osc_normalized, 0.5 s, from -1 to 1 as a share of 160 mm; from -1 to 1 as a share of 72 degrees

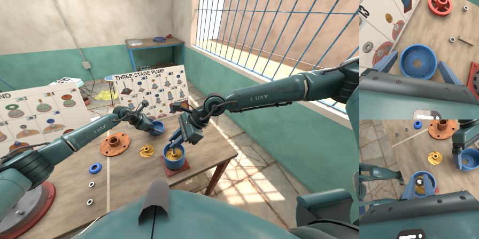R 383 -28 156, -2 63 -77, 100 4 1, 21. L 595 53 38, 29 -57 -77, -89 -46 0, 106. Base. Camera 111 -12 530, 72 -11 -68, -15 -99 0

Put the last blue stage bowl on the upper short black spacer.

[-0.001, -0.001, -0.327, 0.000, 0.000, 0.000, 0.78, 0.001, -0.002, -0.073, 0.003, -0.004, 0.000, -0.50, 0.000, 0.000, 0.000]
